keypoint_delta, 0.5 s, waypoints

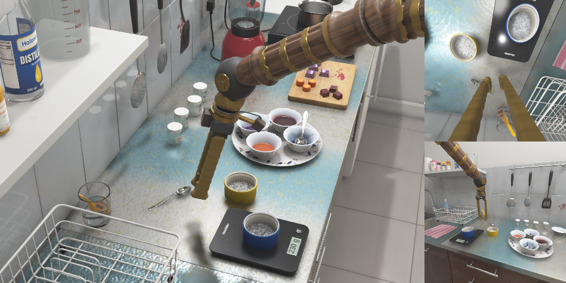R -8 986 1203, -24 97 0, 2 1 -100, 24. Camera 1951, 1 58 82, 100 -2 0

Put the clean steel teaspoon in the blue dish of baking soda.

R413525572486502459536501476
